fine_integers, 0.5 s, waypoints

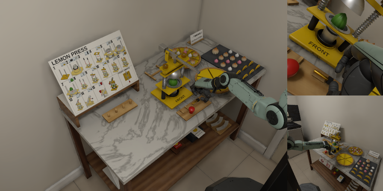R 320 -445 33, 4 -5 -100, 65 -76 7, 13, tips 22 34 128, 23 79 131, 8 52 90, -13 48 80. Base. Camera 604 616 1116, 2 -70 -71, -100 -2 -1
32037,-44508,3300,28873,10679,330,1292,2228,3351,12843,2342,7876,13083,778,5229,8966,-1342,4827,7970,0,0,0

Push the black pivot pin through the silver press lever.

32018,-44460,777,28887,10572,270,1313,2227,3332,12851,2322,7894,13108,775,5268,8953,-1343,4817,8008,-8,0,-8
